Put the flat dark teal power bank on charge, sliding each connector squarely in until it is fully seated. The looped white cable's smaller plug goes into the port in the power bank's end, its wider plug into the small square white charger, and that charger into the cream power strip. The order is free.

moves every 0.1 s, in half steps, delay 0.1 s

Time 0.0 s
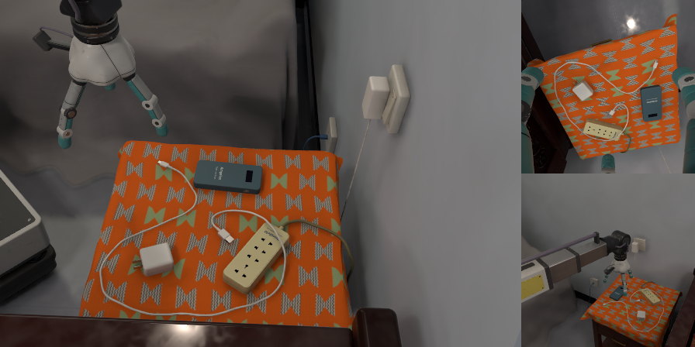C547 R454641406500600500572500569142t500418647i571541647m429541647e431579415

hold
R507500486496506506500t500504500i497498500m503498500
R518498468492514517500t500507500i494496500m506497500
R527496453489520525500t500510500i492495500m508495500
R528494450487522525500t500510500i491495500m509495500
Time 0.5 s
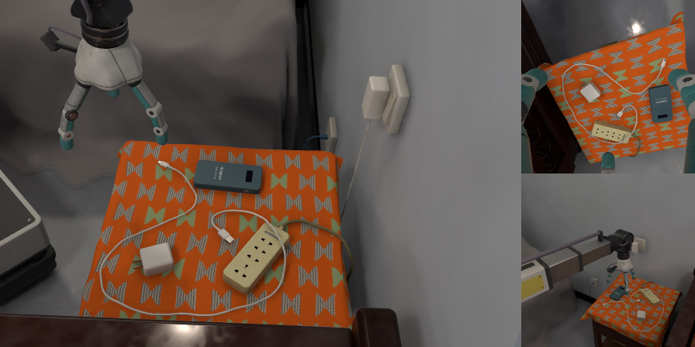C547 R456641402492600497576508564137t500424647i566538647m434538647e435579413

R526490451486522524500t500509500i491495500m509495500
R527488453486522524500t500507500i491495500m509495500
R528486455486522524500t500505500i491495500m509495500
R528482455484522523500t500505500i491495500m509495500
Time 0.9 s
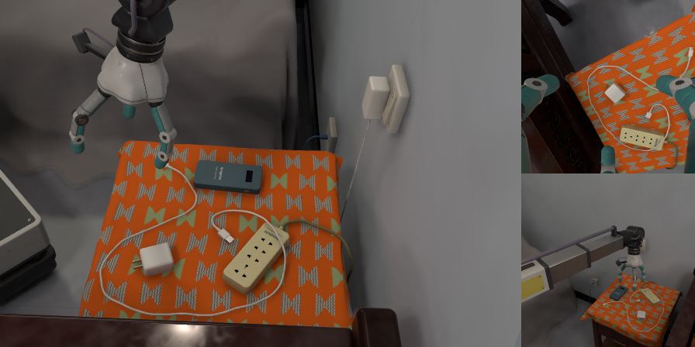C547 R462639391474596490582527550112t500435647i555532647m445532647e452579407

R527480457483522521500t500506500i491495500m509495500
R528478459483522521500t500507500i491495500m509494500
R522482470487516515500t500508500i490495500m510494500
R511492486493508508500t500508500i490494500m510494500
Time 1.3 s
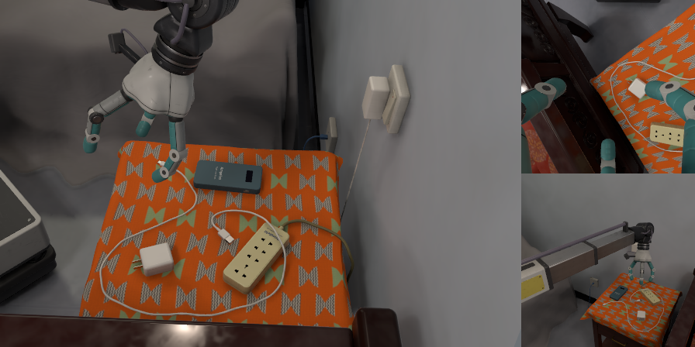C547 R467634382458589485583545532091t500443647i544526647m456525647e468579401

Rt500508500i496498500m504498500
R498500501t500508500i496498500m504498500
Rt500508500i498498500
Rt500505500
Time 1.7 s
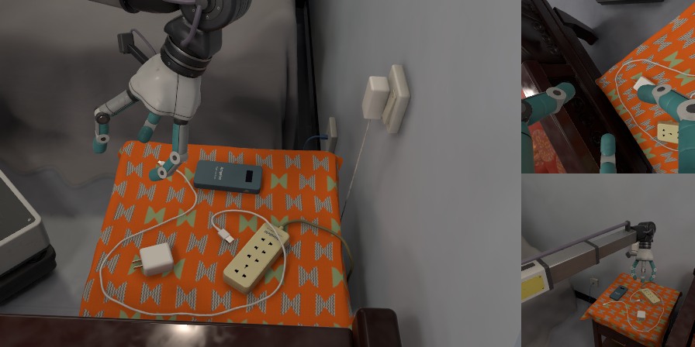C547 R468634381456588484583547529073t500453647i537522647m463522647e471580401

Rt500505500
Rt500505499i492496498m508496498
R500506500t500502500i499500500m501500500
R500516500m499500500e499514498
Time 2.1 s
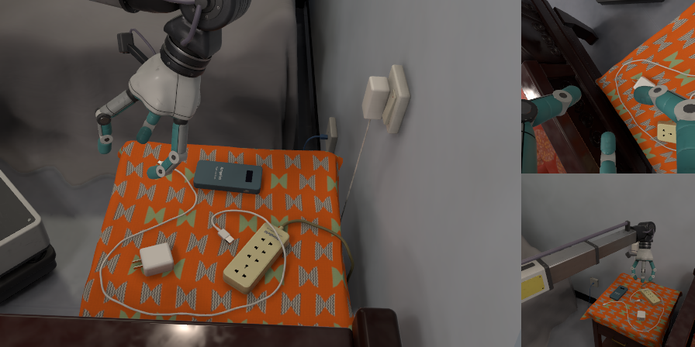C547 R468634381456588484583547530062t500459647i533519646m467519646e471580401

R500528500e499526498
R500538500e501536497
R500546500e499544498
R500554500e495546498
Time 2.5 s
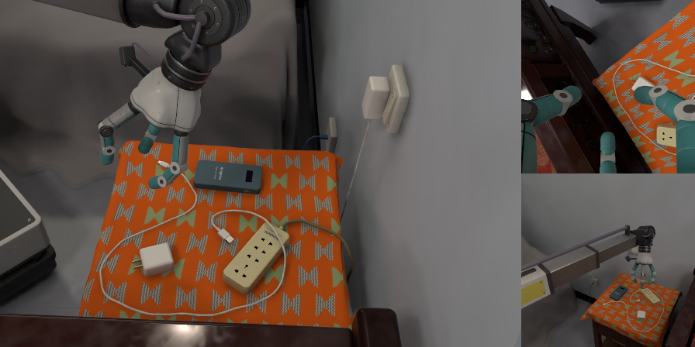C547 R468640381456588484583547530066t500459647i535520647m465520647e471585401

R500560500e492546497
R500556500e497546497
R500556500e499546498
R500554500e499546498
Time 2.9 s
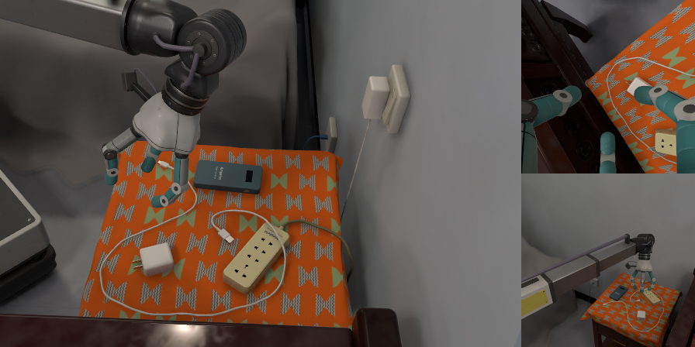C547 R468651381457589484584546530066t500459647i535520647m465520647e470595400

R500556500e497546499
R500556500e499546498
R500554500e499546498
R500554500e500546500
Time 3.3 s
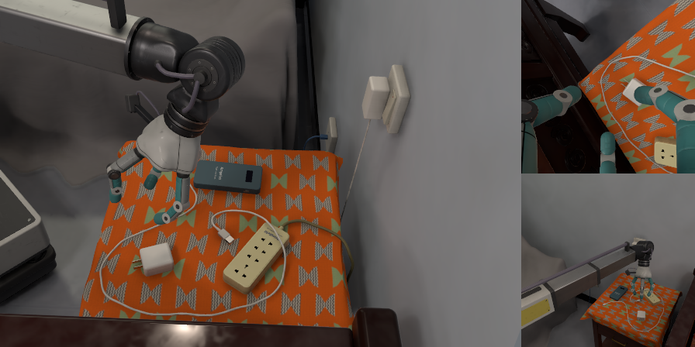C547 R468661381457589485584545530066t500459647i535520647m465520647e470605400

R500556500e499546498
R500554500e499546498
R500554500e499546498
R500556500e499546498
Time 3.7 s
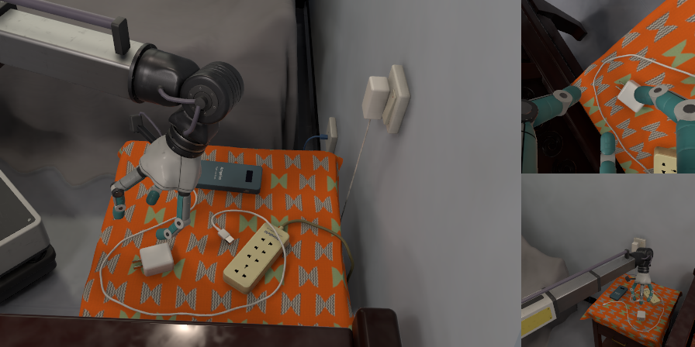C547 R468671381457589484584546530066t500459647i535520647m465520647e470615400

R500556500e499546498
R500554500e499546498
R500552500e502546499
R500546500e504546500
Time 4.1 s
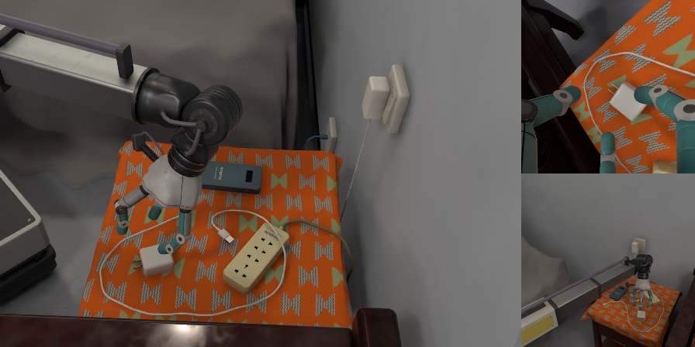C547 R468681381457589484584546530066t500459647i535520647m465520647e470625400

R500538500e507540501
R500524500e504526500
hold
hold
